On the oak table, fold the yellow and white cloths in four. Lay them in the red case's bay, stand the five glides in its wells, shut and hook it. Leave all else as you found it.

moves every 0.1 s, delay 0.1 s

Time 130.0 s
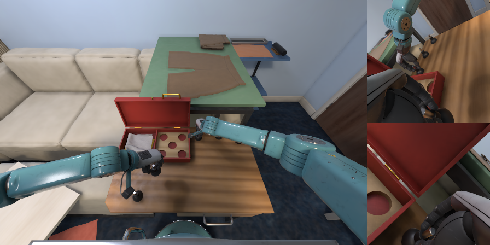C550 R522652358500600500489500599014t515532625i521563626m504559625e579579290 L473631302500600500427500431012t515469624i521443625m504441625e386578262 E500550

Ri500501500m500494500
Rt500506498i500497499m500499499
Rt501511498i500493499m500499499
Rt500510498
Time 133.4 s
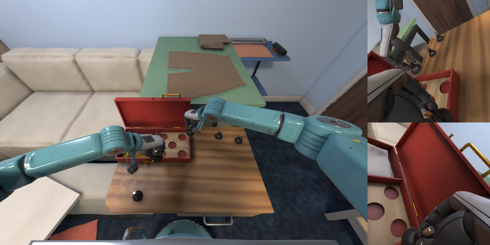C550 R509631352501600499437501578010t515534624i522563626m504555625e585567295 L473630318500600500425500434012t515469624i521443625m504441625e390576270 E500550

R484502506500481500500 L500502520500501500500
R484503507500482500500 L500503520500501500500
R486504507500484501500e480498506 L500504517500501500500
R487505506500486501500 L501505515
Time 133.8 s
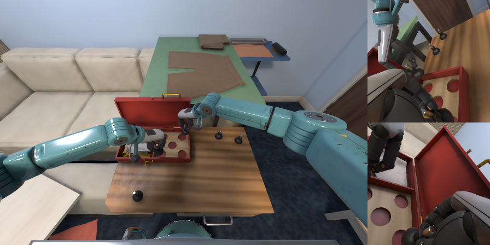C550 R503632355501600500419501559010t515534624i522562626m504555625e578566298 L473631326500600500424500435012t515469624i521443625m504441625e393576273 E500550

R491508504500490500500 L500509511501501500500
R494510502500493500500 L500511507
R497507501 L500507503
R499503500
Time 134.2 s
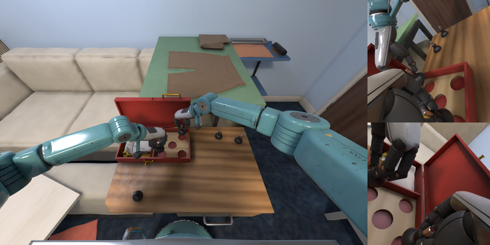C550 R499635356500600499412500547010t515534624i522562626m504555625e571567299 L473635330500600500423500436012t515469624i521443625m504441625e395577275 E500550

L500500500
Rt503512496m501500500
hold
hold
hold
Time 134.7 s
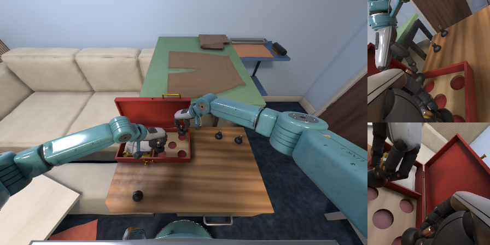C550 R499635356500600500412500547010t515534624i522562626m505555625e570567299 L473635331500600500423500436012t515469624i521443625m504441625e395577275 E500550

L501500499
hold
hold
hold
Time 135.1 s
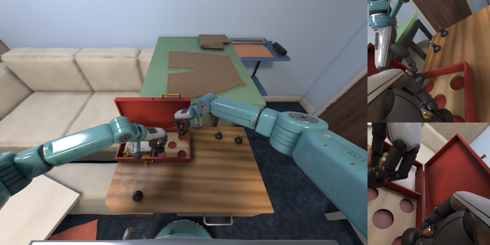C550 R499635356500600500412500547010t516534624i522562626m505555625e570567299 L473635330500600500424500436012t515469624i521443625m504441625e395577275 E500550

R501510501 L500509500499500500500
R501519502501499500500 L501519500
R501523502 L501524499
R501521502 L501521499
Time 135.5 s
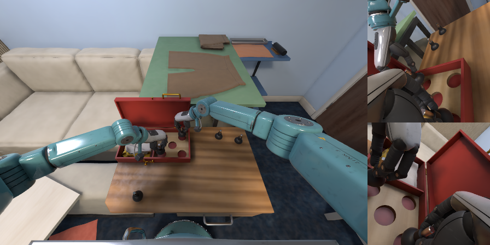C550 R499640357500600500412500547010t516534624i522562626m505555625e568569298 L474640330500600499423499436012t515469624i521443625m504441625e396578275 E500550

R501519501 L500518499
R500516500 L500515501
R500512500 L500513500
R500510500 L500510500
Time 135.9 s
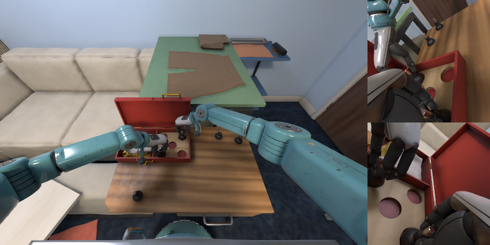C550 R500648357500600500412500547010t516534624i522562626m505555625e564574296 L474648330500600499423499436012t515469624i521443625m504441625e398581274 E500550

R500505500
hold
L500500500
hold
hold
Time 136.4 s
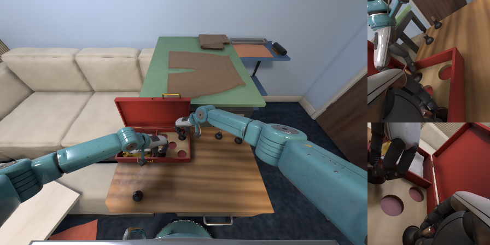C550 R500650357500600500412500547010t516534624i522562626m505555625e562575296 L474650330500600500424500436012t515469624i521443625m504441625e399582274 E500550

Rt501506498i499494498 Lt500496499i500502499m500502499
Rt500501500i500499500 Lt501500500i500501500m500501500
Rt500499500i500501500m500501500 Lt500501500i500499500m500499500
Rt500499500i500502500m500502500 Lt500502500i500498500m500498500
Rt500498500i500502500m500503500 Lt500502500i500497500m500497500
Rt500497500i500503500m500504500 Lt500503500i500497500m500497500
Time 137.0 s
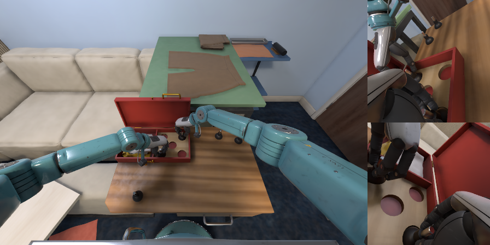C550 R500650357500600500412500547013t515532624i522564626m505556625e562575296 L474650330500600500424500436015t515471624i521441625m504440625e399583274 E500550

Rt500492500i500507500m500514500 Lt500507500i500490500m500490500
Rt500488500i500511500m500516500 Lt500509500i500487500m500488500
Rt500490500i500507499m499520500 Lt500507500
Rm499521500
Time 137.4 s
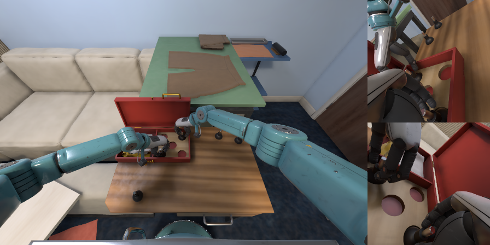C550 R500650357500600500411500546027t515525625i522571626m505563624e563575296 L474650330500600500424500436030t515477625i521433625m504431625e399582274 E500550

Rt500495500m498520501 Lt500501500i500497500
Rt500495500m498517501 Lm500499500
Rt499495500m497513502
Rt499495500m497510502
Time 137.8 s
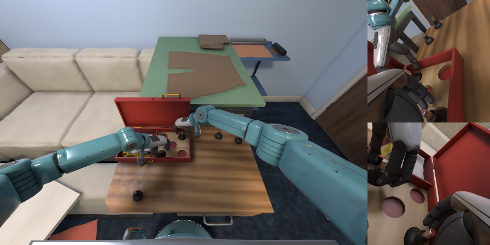C550 R499649357500600501411499546039t516522624i522574625m505577623e563575296 L474650330500600500424500436040t515481624i521426625m504426625e399583274 E500550

R501498503t499494500 L500496500
R502490503t499500500i499498500m498506502 L500488500
R504477503t500506499i499496499m499500501e516485507 L499476499e490487503
R509464501500502499500t500512498i499493499m500495500e526478509 L497464494
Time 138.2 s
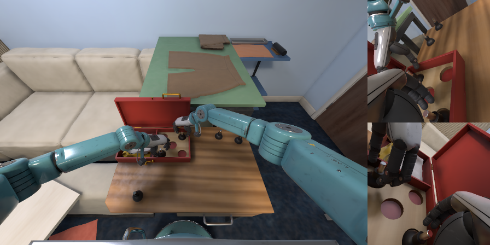C550 R500646357500600500411500546042t515520624i521573625m504582625e564574296 L474646330500600500424500436040t515481624i521426625m504426625e399582274 E500550

R520463496499504500500e538478505 L492464482
R535473491499506500500t500494501i500504501m500495500 L485474468499499500500
R547486489499508500500 L480486457499498500500
R552495490500509500500 L478494453500497499500
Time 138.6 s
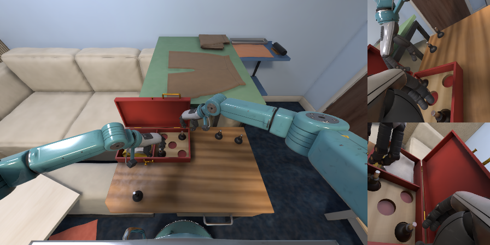C550 R510634355500600500415500552032t516526623i521571625m504576625e579566298 L469633320500600500424500435040t515481624i521426625m504426625e390575271 E500550

R554499496500509500500 L478499451500497500500
R553500503499508500500e534494484 L478501451499498500500
R552501510499508500500e526493487 L478501453499498500500
R551502514499508500500e520495489 L478502454500498500500
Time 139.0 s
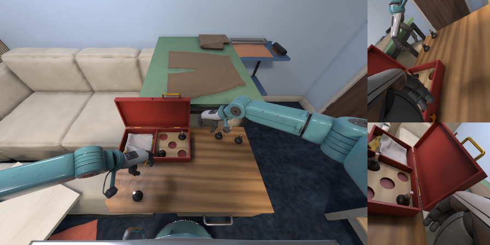C550 R532633354500600500422500562039t515520624i521574625m504575625e597564291 L460633300500600500427500432040t515481624i521426625m504426625e378571256 E500550

R546507515499508500500 L481507459500498500500
R537514513500506500500 L485515467500498500500
R525520509500504500500 L490520478
R512522505 L495522489
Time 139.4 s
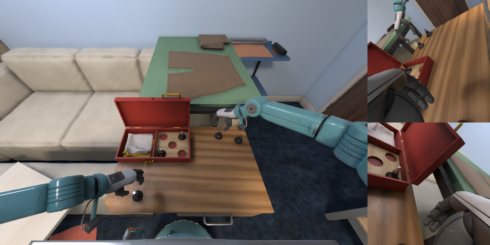C550 R550637360500600500428500570040t515520624i521574625m504575625e603564287 L453637285500600500429501430040t515481624i521426625m504426625e371564243 E500550

R503517502 L499517496499500500500
L500508499
hold
hold
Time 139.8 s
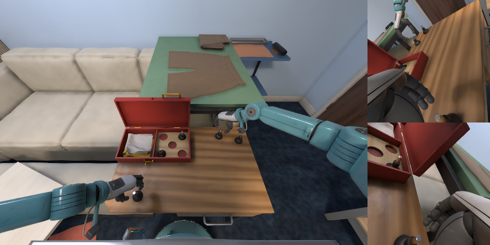C550 R551642360500600499429500570040t515520624i521574625m504575625e601567287 L452642283501600500429500430040t515481624i521426625m504426625e372566241 E500550

hold
R500509500t500502500i500497500m500498500 L500509501t500497500i500502500m500502500
R500518499t500504500i500495500m500496500 L500519500t500494500i500504500m500505500
R500524499 L501524500500500501500
R501522500501501500500t500504500i500495500m500496500 L501521500t500495500i500504500m500505500
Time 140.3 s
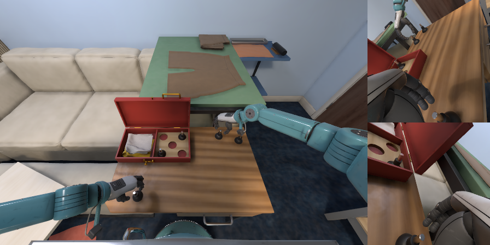C550 R551646360500600499429500570036t516521624i521572625m504573625e600569287 L452646283500600500429500430036t515479624i521427625m504428625e373568241 E500550

R500514499t500503500i500495500m500496500 L500513500t500496500i500504500m500505500
Rt499503500i500495500m500496500 L499505500t500496500m500505500
R500500500t499503500i500495500m500496500 Lt500496500i500504500m500505500
Rt500503500i500495500m500496500 Lt500495500i500504500m500505500
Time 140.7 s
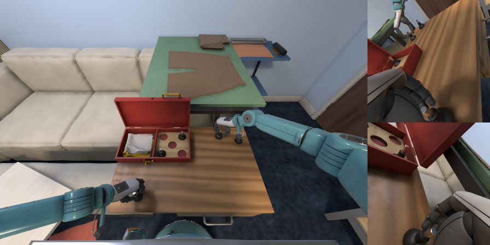C550 R551652360500600500430500571027t516525624i521566625m504568625e598572286 L452652283500600500429499430025t515473625i521432625m504434625e374571241 E500550

Rt500503500i500495500m500496500 Lm500505500
Rt500504500i500494500m500496500 Lt500496500i500504500m500505500
Rt500504500i500494500m500496500 Lt500495500i500504500m500505500
Rt500499500i500499499m500496500 Lt499500500m501500500
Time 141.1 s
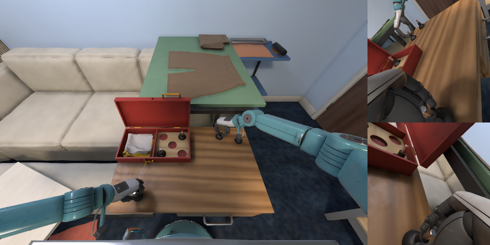C550 R552652360500600500430500571018t515528624i521560626m504563625e598573286 L452652283500600500429500430016t515469625i521436625m504439625e374571241 E500550

Ri500500499m500496500 Lt500499499i500499500m501501499
Rm500496500 Lt500494498i500502499m500502499
Rm500496500 Lt501489497i500504499m500504499
Rm500496500 Lt501487496i500507498m500505498
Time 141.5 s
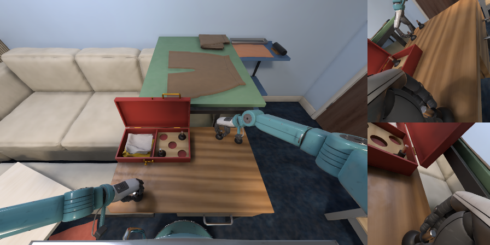C550 R552652360500600500430500571017t515527624i521560625m504559625e598573286 L452652283500600500429500430015t515468624i521437625m504440625e374571241 E500550

Rm500495500
Rm500495500 Lt500492498i500504499
Rt500505499i500498499m500500499 Lt500493498m500504499
Rt500508499i500497499
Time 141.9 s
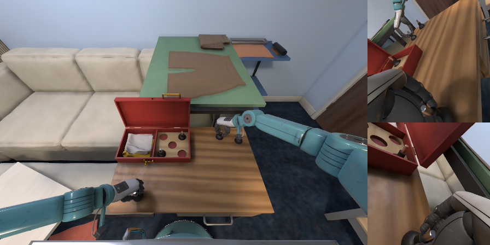C550 R552652360500600500430500571015t515527624i521560625m504554626e598572286 L452652283500600500429500430012t516466624i521438625m504440625e374571241 E500550

hold
Ri500497499m501498499
Rt501506499i500496499m501496499
Rt501507498i500495499
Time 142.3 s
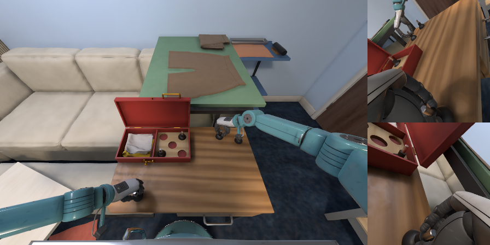C550 R552652360500600500430500571013t515530624i521559625m504556625e598572286 L452652283500600500429500430012t516467624i522438625m504441626e374571241 E500550

hold
hold
R500489500 L500489500
R499477500e511484502 L501477501
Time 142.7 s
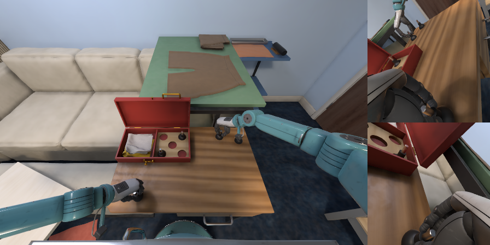C550 R552651360500600500430500571013t515529624i521559625m504555625e598572286 L452651283500600500429499430012t516467624i522438625m504440626e374571241 E500550

R498463500 L501463503
R495457497500499500500 L502457507500501500500
R486461491 L506461520500504500500
R475471485499499500500t500509498i499494498 L510471535500507500500
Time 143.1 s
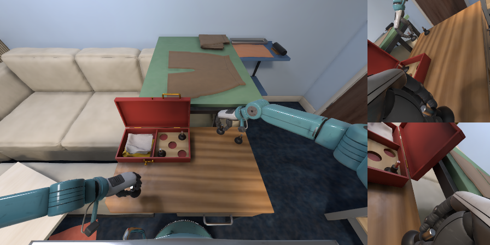C550 R550636359500600501429499571013t515530624i521559625m504555625e603565287 L453636285500600500428500430012t516467624i522438625m504441626e372565242 E500550

R467484482499498500500t500508498i499495498 L513484546500508500500
R464493481500498500500t500509498i499494498 L514494550500509500500e516509537
R463499479500498500500t500508498i500495498 L515498551500509500500t501491498i499505498m501504498e519508539
R463500479500498500500t501509498i500494498 L515498552500509500500t501490497i499506498m501505498
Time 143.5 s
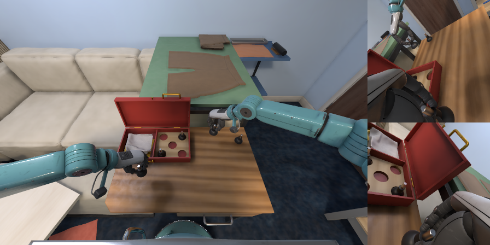C550 R537630352500600501428500569012t515530624i521559625m504555625e604562287 L458630304499600500420499440012t516467624i522438625m504441626e376566254 E500550

R463500479499498500500t501511497i500493498m500496498 L515499551500509499500t501489497i499507498
R463500479499498500500t501509497i500494498m500497498 L515500551501510499500
R463501479t501508498i499495498e485506507 L515501551501510500500
R463503479500498500500t500507498m500497499 L515502551501509500500
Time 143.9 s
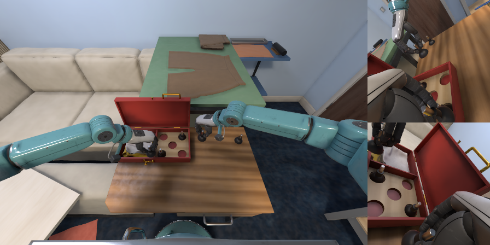C550 R521630343500600500426500567012t515530624i522559625m504555625e599564289 L464630326500600500413500451012t516467624i521438625m504441626e385569270 E500550

R464503480500498500500m500498499 L515502551500509500500
R465503480500498500500 L514502550501509500500
R468503482500498501500 L512503545501508500500
R473505485 L510506537501506500500
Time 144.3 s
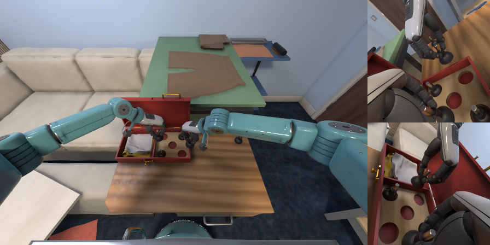C550 R506632335501600500424501565012t515530624i521559625m504555625e592568292 L471631346500600500407500463012t516467624i521438625m504441626e401571284 E500550

R481509489500499500500 L507508526501504500500
R488511493 L504511516501503501500
L501507508
R499503499
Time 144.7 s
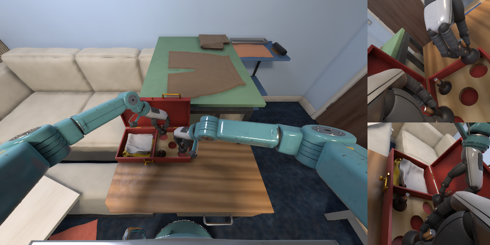C550 R499635330500600500423500564012t515530624i521559625m504555625e586572292 L473635356500600500405500469012t516467624i521438625m504441626e414572291 E500550

R500500500 L500500500t500491498i500505499
Lt500493498i500504499m500504498
hold
R500505501 L499506500
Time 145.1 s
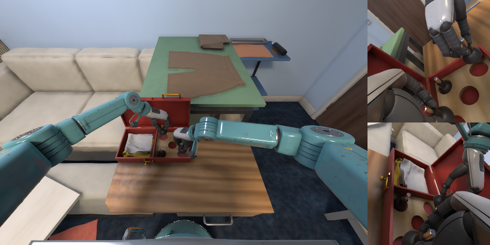C550 R499636330500600500423500564012t515530624i521559625m504555625e585573292 L473635356500600501405500469012t516467625i521438625m504441626e415572292 E500550

R499513501 L498515501
R498520501 L498522501
R498522501 L498523500499500500500
R499520501e494507498 L499521500
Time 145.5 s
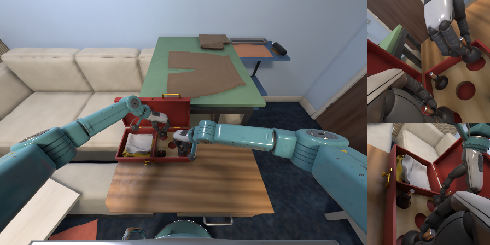C550 R498641331500600500423500564012t515530624i521559625m504555625e584575292 L473642357500600500405500469012t516467624i521439625m504441625e417574291 E500550

R500517500e496505498 L500518500
R500514500e497505498 L500514500
R500512500e497505498 L500511500
R500508500 L500507500
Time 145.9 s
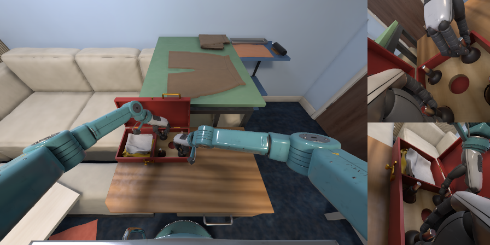C550 R498648331500600500423500564012t515530624i521559625m504555625e582578291 L472648357500600500405500469012t516467624i521439625m504441625e421577291 E500550

L500503500
hold
hold
Rt500504499i500497499m500499499 L500501500t500496499i500502499m500502499
Rt501500500i500499500m500499500 Lt499500500i500500501m500500501
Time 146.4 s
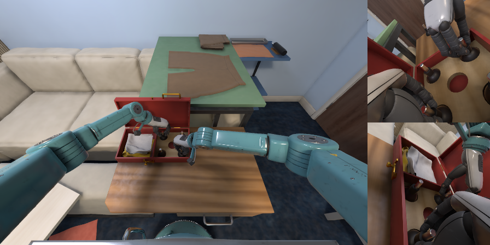C550 R498650331500600500423500564012t515530624i521559625m504555625e581578290 L473650357500600500405500469012t516467624i521439625m504441625e422578291 E500550

Rt500499500i500501500m500501500 Lt500501500i500499500m500499500
Rt500498500i500502500m500502500 Lt500502500i500498500m500498500
Rt500498500i500503500m500503500 Lt500502500i500497500m500497500
Rt500497500i500503500m500504500 Lt500503500i500497500m500497500
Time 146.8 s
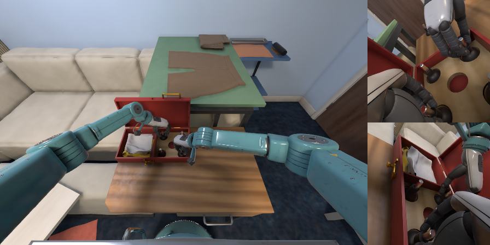C550 R498650331500600500423500564016t515528624i521560625m504556625e581578290 L473650357500600500405500469015t516469625i522437625m504440626e422578291 E500550

Rt500492500i500509500m500513500 Lt500508500i500492500m500490500
Rt500491500i500512500m500516500 Lt500511500i500489500m500488500
Rt500494500 Li500492500
Rt500498500
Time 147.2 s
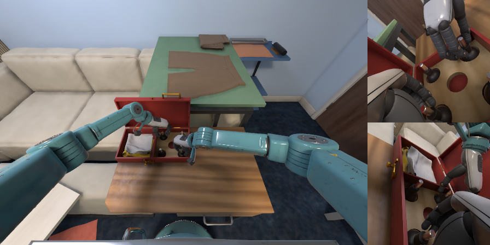C550 R498649331500600500423500564032t515521624i521568625m504568625e581578290 L473650357500600500405500469030t516476625i522430625m504431626e422578291 E500550

L499500500
Lt499504500
Lt499505500
hold
R500495500 L499495500t499506500
R500486500 L499486500t499506500
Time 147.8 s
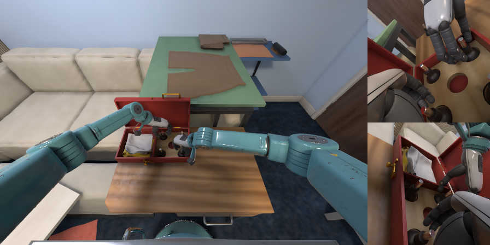C550 R498649331500600500423500564040t515519624i521574625m504574625e581578290 L473650357500600500405500469037t516478624i522426625m504426626e422578291 E500550

R503473501 L497473499t499506500e480487501
R510462503500501500500 L496460496500499499500t499503500e471482500
R523463506 L493459489500497499500t500499500
R539475511500501500500 L488469482500494500500t500497500
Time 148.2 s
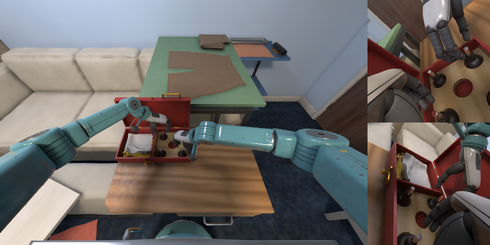C550 R500639331500600500424500565040t515519624i521574625m504574625e585574292 L472639356500600500405500468043t515484624i522426625m504426626e415573291 E500550

R550489514500501500500 L484481477499493500500
R555497515500502500500e536483487 L483488476499493499500
R556499515e533483486 L482491475500493499500
R556500515500502500500e530484485 L482492475500492500500
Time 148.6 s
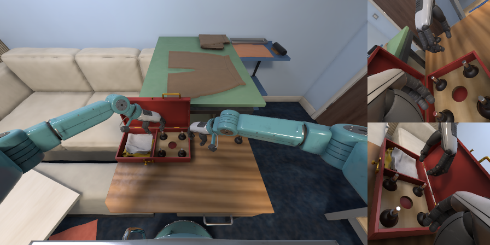C550 R519633337500600501425500566040t515519624i521574625m504574625e600566288 L466630347500600500408500460040t515481624i522426625m504426626e400569285 E500550

R555500515500502500500 L482492475499492500500
R556501515499502500500 L483492475499493500500
R556501515499502500500 L482493475500493500500
R556500515500502500500 L482492476500493500500
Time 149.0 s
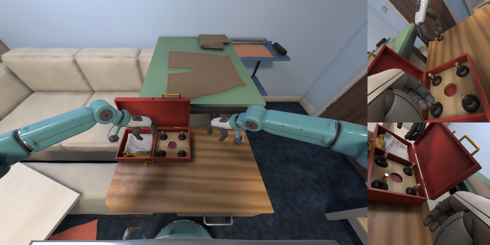C550 R542633343500600500427500568040t515519624i521574625m504574625e611560282 L458626337500600500414500450040t515481624i522426625m504426626e388566275 E500550

R555500515500502500500 L482492476499492500500
R555501515500502500500 L483492476499492500500
R550506514 L484493478500493500500
R542514511500501500500 L487494481500495500500
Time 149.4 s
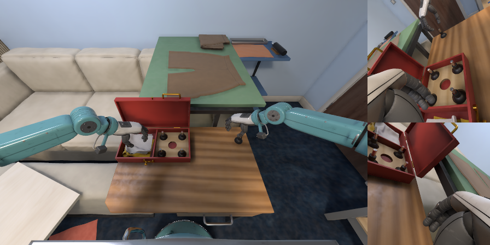C550 R565633349499600500429499570040t515519624i521574625m504574625e617558276 L451623327500600500420500440040t515481624i522426625m504426626e379562265 E500550

R528521508 L491496487500497500500
R514523504e493510504 L495498494499498500500
R504518501
R501508501
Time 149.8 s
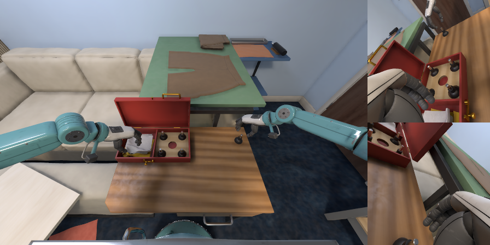C550 R578640353499600500429499571040t515519624i521574625m504574625e616562276 L447621321500600500423500436040t515481624i522426625m504426626e375559259 E500550

R500502500 L500500500
hold
hold
R500509500t500503500i500498500m500498500
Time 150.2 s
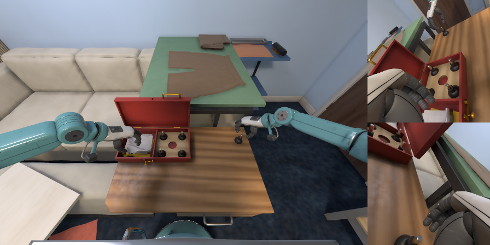C550 R578642353499600500429499571040t515519624i521574625m504574625e615563276 L447621321500600500423500436040t515481624i522426625m504426626e375559259 E500550

R500518500500500499500t500505500i500496500m500496500
R500523500
R500520501t500504500i500496500m500496500
R500514500t500504500i500496500m500496500
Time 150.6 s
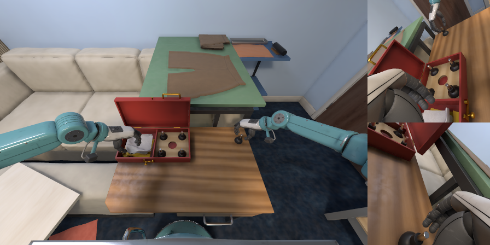C550 R578648353500600500429500571033t515523624i521571625m504571625e613567277 L447621321500600500423500436040t515481624i522426625m504426626e375559259 E500550

Rm500496500
Rt500503500i500496500m500496500
Rt500504500i500496500m500496500
Rm500496500
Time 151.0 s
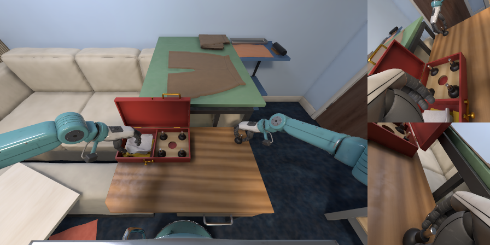C550 R578652353500600500429500571025t516527624i521567625m504567625e611569277 L447621321500600500423500436040t515481624i522426625m504426626e375559259 E500550

Rt500504500i500496500m500496500
Rt499504500i500496500m500496500
Ri500496500m500496500
Rt500499500i500501500m500496500
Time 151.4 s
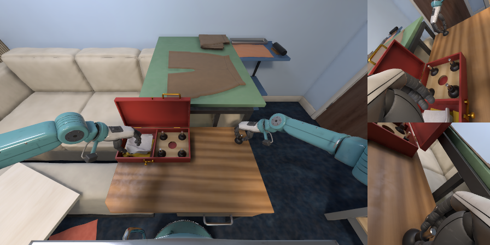C550 R578652353500600500429500571017t516531624i521562625m504562625e611569277 L447621321500600500423500436040t515481624i522426625m504426626e375559259 E500550

Rt500499500m500496500
Rm500495500
Rt500504499i500498500m500501500
Rt501508498i500495499m500500499
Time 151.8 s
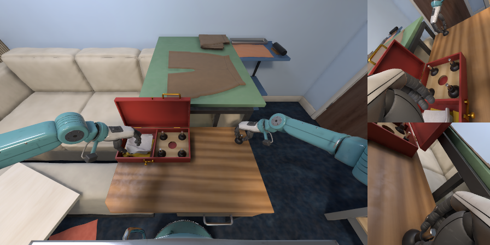C550 R578652353500600500429500571016t515529625i521563625m504558625e611569277 L447621321500600500423500436040t515481624i522426625m504426626e375559259 E500550

hold
Rt500506499m500498499
Rt500506499i500495499
Rt500507498m500497499
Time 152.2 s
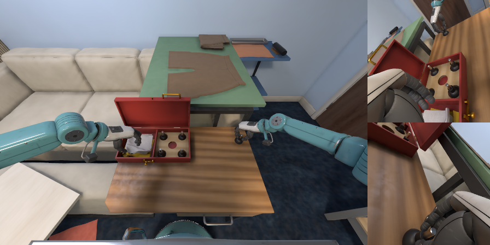C550 R578652353500600500429500571013t515532624i521562625m504559625e611569277 L447621321500600500423500436040t515481624i522426625m504426626e375559259 E500550

hold
Rt501508498i500494498
hold
hold
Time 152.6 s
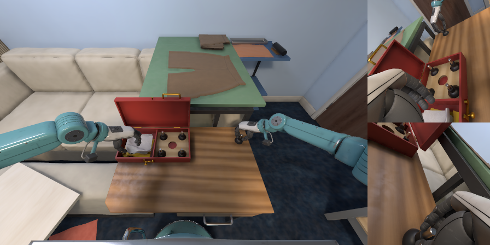C550 R578652353500600500429500571012t515532624i521561625m504558625e611569277 L447621321500600500423500436040t515481624i522426625m504426626e375559259 E500550

R500488500
R499475500
R497461500
R491455499
